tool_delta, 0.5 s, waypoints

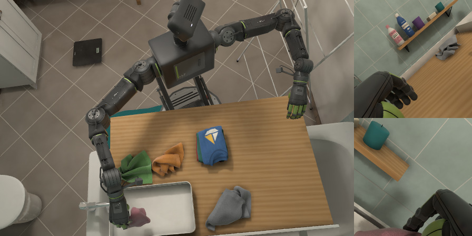R -334 1198 35, 4 96 -27, 12 -27 -95, 2, tips 8 34 123, 21 48 125, 7 54 127, -14 49 122, -28 49 109. L 400 1262 520, -10 90 -42, 20 44 88, 45, tips 15 -17 124, 21 -77 125, 4 -77 125, -12 -77 122, -27 -79 110. Base. Camera 2248, -10 92 38, 99 11 0

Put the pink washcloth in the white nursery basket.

R460518536496499504498t512538481i497477489m498485492r502494497l500500500 L500500500500500500499t500500500i500499500m501501500r500499499l500500500 B500500500
